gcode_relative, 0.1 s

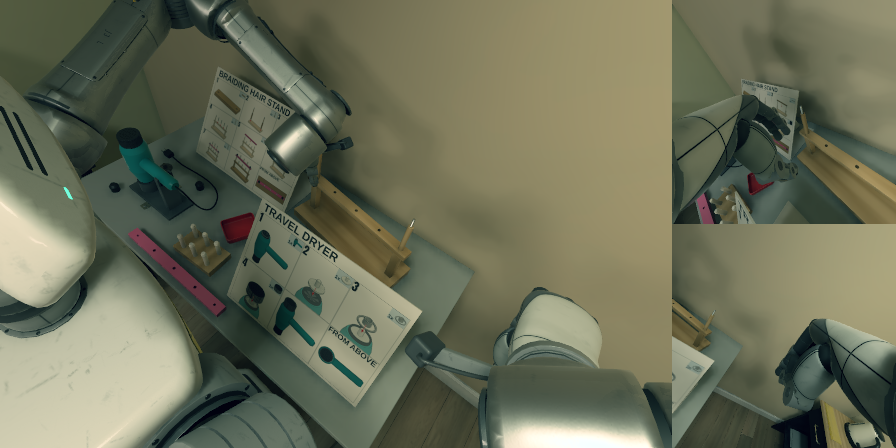R 367 -361 481, 23 -10 -97, 97 2 23, 0, tips 23 48 87, 19 51 134, 6 47 80, -10 43 71. L 539 116 315, 30 -8 -95, -47 -88 -7, 47, tips 13 -19 134, 26 -82 135, 7 -82 135, -11 -44 71. Base. Camera 102 -264 861, 52 34 -78, 66 -75 11

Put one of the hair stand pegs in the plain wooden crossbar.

T2 G91 G1 X-7.5 Y4.6 Z2.6 A-1.1 B0.3 C3.8 S46.7
